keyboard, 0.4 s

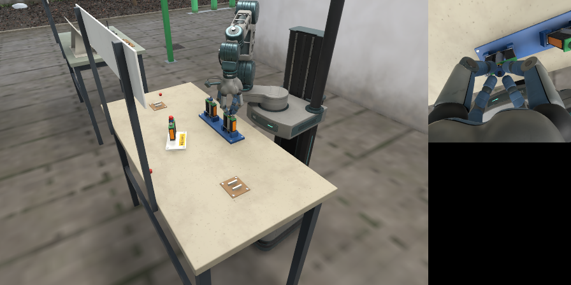R 56 595 1089, 0 100 0, 56 0 83, 21, tips 0 -20 158, 20 0 158, 0 20 158, -20 0 158. Base. Camera 732, -1 58 81, 100 2 0

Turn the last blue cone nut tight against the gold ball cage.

> d1 e1 x14 thumb 0 4 -3 index -6 0 -4 middle 0 -6 -4 ring 7 0 -4
